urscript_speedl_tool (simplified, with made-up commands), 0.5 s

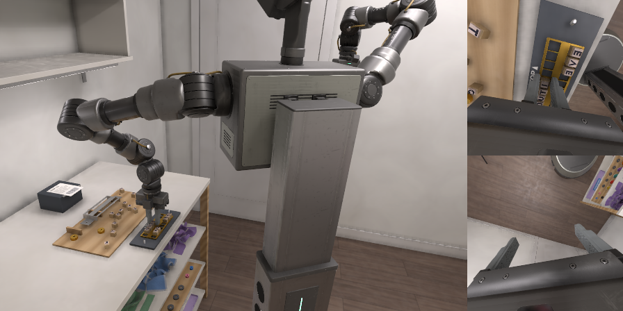R 482 251 1386, 0 100 0, -96 0 -30, 110. L -273 712 1006, 0 100 0, 97 0 -24, 21. Base. Camera 742, 2 39 92, 100 -4 0

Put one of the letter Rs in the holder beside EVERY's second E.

right: speedl(in_tool([0.000, 0.000, 0.000, 0.00, 0.00, 0.00]), a=5)
right: rq_move(0)
left: speedl(in_tool([0.008, -0.016, -0.068, -0.02, -0.01, -0.23]), a=5)
left: rq_move(206)
set_base([0.000, 0.000, 0.000])
